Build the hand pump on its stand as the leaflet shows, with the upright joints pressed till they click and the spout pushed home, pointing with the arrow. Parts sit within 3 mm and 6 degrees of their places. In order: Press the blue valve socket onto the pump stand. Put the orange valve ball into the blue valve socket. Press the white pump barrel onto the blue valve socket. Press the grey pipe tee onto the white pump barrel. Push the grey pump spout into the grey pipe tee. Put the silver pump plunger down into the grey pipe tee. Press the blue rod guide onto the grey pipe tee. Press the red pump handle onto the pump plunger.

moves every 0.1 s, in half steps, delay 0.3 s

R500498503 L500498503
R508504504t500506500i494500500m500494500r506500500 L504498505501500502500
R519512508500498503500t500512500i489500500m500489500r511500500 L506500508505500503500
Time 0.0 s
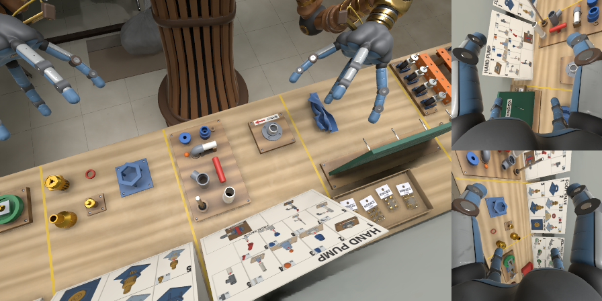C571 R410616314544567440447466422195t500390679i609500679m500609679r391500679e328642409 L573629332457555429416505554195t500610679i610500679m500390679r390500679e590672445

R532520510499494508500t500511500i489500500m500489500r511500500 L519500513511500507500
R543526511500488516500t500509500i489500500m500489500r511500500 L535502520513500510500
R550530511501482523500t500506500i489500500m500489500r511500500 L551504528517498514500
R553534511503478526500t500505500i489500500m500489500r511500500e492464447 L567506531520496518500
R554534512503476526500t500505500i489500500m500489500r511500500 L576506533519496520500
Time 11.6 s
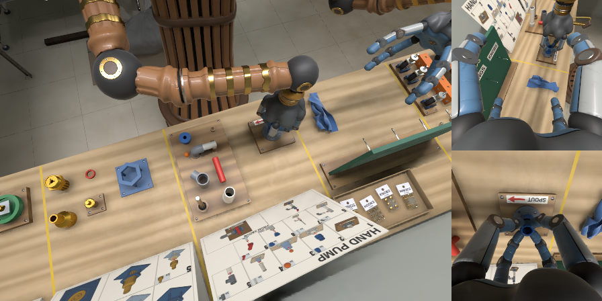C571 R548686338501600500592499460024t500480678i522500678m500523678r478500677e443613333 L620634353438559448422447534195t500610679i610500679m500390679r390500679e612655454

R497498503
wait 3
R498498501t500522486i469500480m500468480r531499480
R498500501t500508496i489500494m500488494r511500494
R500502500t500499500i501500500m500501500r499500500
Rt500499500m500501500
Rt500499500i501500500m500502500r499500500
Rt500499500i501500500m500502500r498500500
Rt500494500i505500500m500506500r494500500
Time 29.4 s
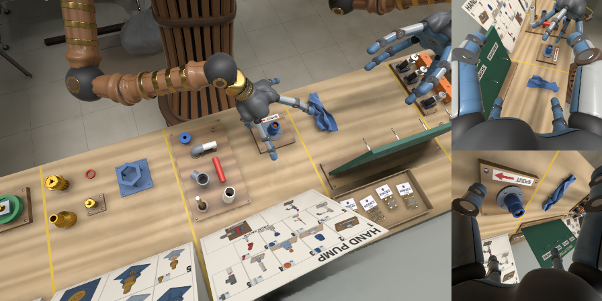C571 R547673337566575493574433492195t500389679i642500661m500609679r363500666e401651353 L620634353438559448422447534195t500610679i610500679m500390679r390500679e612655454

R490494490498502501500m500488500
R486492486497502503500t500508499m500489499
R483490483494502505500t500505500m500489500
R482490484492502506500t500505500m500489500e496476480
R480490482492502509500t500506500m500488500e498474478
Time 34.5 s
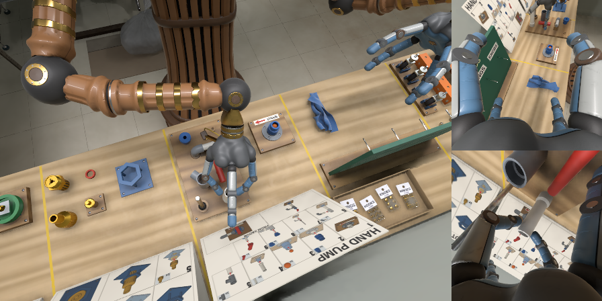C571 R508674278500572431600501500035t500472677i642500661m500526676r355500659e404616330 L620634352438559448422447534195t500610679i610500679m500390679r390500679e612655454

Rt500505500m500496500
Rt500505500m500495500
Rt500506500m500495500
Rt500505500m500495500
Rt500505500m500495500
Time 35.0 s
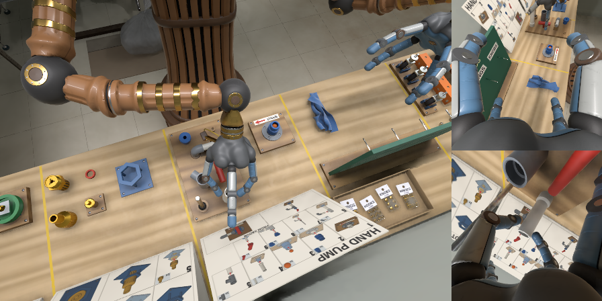C571 R508674277500572431600501500038t500471679i646500657m500529679r354500657e404616330 L620634352438559448422447534195t500610679i610500679m500390679r390500679e612655454

Rt500501499m500498499
Rt500512493i496500503m500483490r504500503
Rt500522486i493500506m500468479r507500506
Rt500529480i492500506m500459470r508500506
Rt500528481i492500506m500460471r508500506
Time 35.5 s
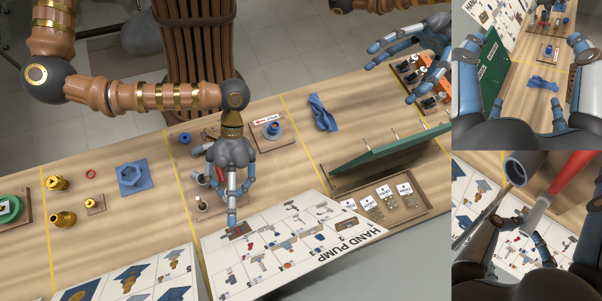C571 R508674278500572431600500500029t500477680i646500657m500525680r354500657e404616330 L620634353438559448422447534195t500610679i610500679m500390679r390500679e612655454

Rt500527482i492500506r508500506
Ri492500505r508500505
Ri492500505r508500505
R498496501i492500505r508500505
R498482501t500526483i492500505r508500505e503486495
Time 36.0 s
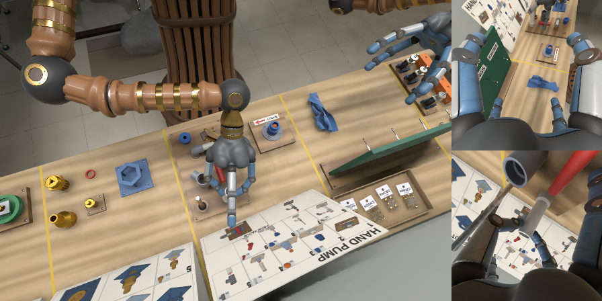C571 R508674277500572431600501500024t500479677i636500666m500523678r365500666e404616330 L620634353438559448422447534195t500610679i610500679m500390679r390500679e612655454

R499466506i492500505r508500505
R508458519500496500500i491500504r509500504
R519458536503492500500i493500504r508500504
R532460554503486500500
R544462573503480500500e521486493
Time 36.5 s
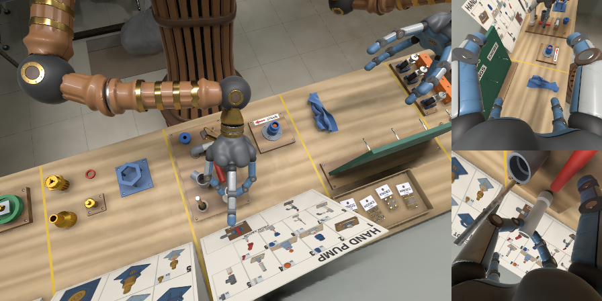C571 R508670278500572430600500500024t500479677i624500673m500523678r377500673e404613330 L620634352438559448422447534195t500610679i610500679m500390679r390500679e612655454

R550466583503476500500e525484492
R553470586503474500500e529486494
R554476588503474500500e533492496
R554476588500476500500e539494497
R552480589499476498500e542494497
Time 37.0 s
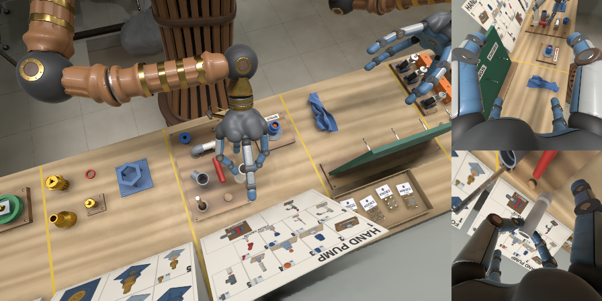C571 R519660294510573433599500516024t500479677i617500677m500523678r384500677e408609328 L620634353438559448422447534195t500610679i610500679m500390679r390500679e612655454

R554482588499474498500e543494498
R554486588499474498500e544496500
R552488589499476498500e548498502
R548496580499478498500e545502504
R540502568499482498500e541502505
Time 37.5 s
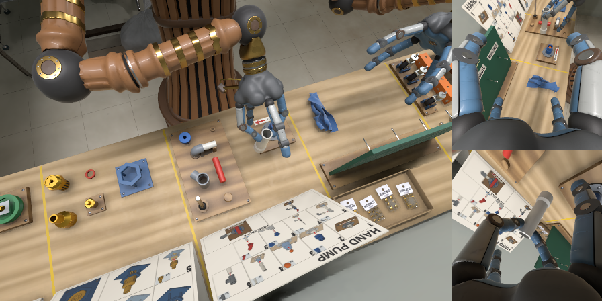C571 R534655318526573437592501539024t500479677i617500677m500523678r384500677e418607327 L620634353438559448422447534195t500610679i610500679m500390679r390500679e612655454

R526510544499488498500e526510507
R513514525e515512506
R503510510
R498502504
hold
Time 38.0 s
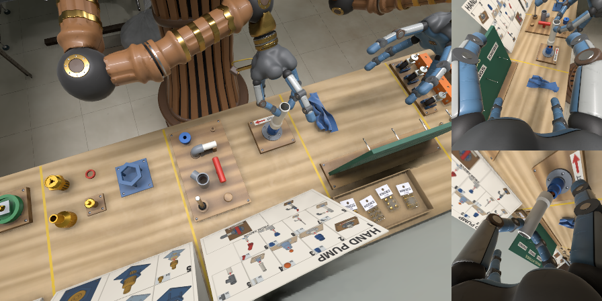C571 R547654337538572442584501555024t500479677i617500677m500523678r384500677e429608328 L621634353438559448422447534195t500610679i610500679m500390679r390500679e612655454

Rm501459470
R498498501
R498500501502500499500
R497502500
R497504500
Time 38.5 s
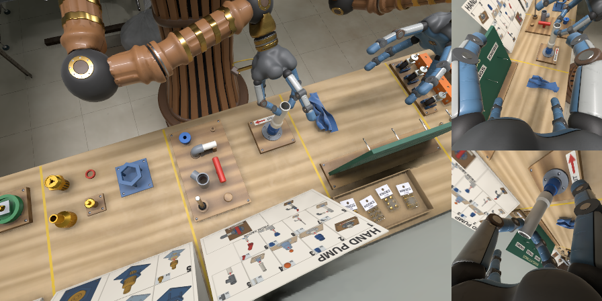C571 R548656338538572442583500555024t500479677i617500677m500523678r384500677e430608329 L620634352438559448422447534195t500610679i610500679m500390679r390500679e612655454

R498506501
R498508501
R498508501
R497508503
R497510503
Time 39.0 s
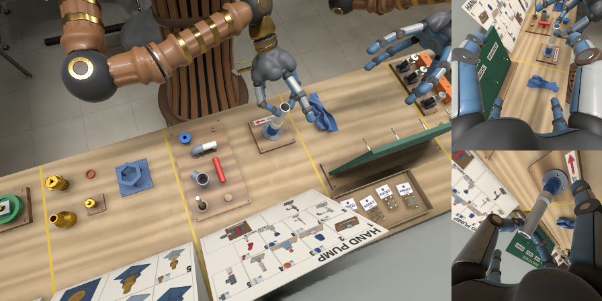C571 R548657338539572443583499555024t500479677i617500677m500523678r384500677e429609329 L620634352438559448422447534195t500610679i610500679m500390679r390500679e612655454

R497510503
R497508503
R497508503
R498508501
R498508501
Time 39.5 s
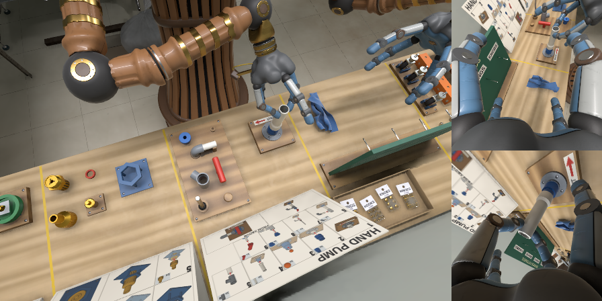C571 R548660338538572443583499555024t500479677i617500677m500523678r384500677e429611329 L620634353438559448422447534195t500610679i610500679m500390679r390500679e612655454

R498508501
R497508503
R497508503
R497512503
R498516501
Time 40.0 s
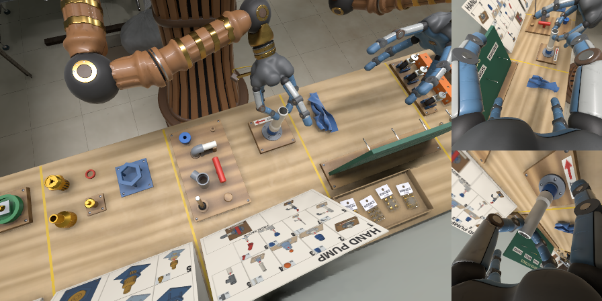C571 R548663338539572443583500555024t500479677i617500677m500523678r384500677e429613330 L620634353438559448422447534195t500610679i610500679m500390679r390500679e612655454

R498518501t500525484
R498520501
R498514501t500527483m502460472
R498508501
R500504500503500500500
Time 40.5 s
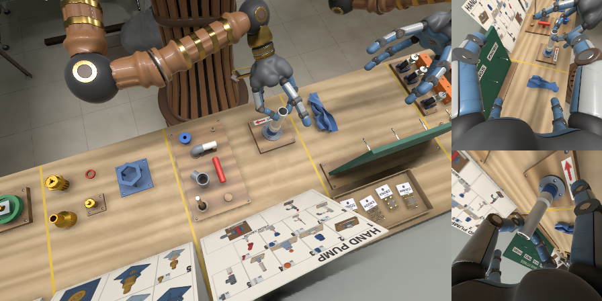C571 R548664338539572442583500555024t500479677i617500677m498523677r384500677e428613330 L620634353438559448422447534195t500610679i610500679m500390679r390500679e612655454

hold
R498506501
hold
hold
Rt500522487m502468480
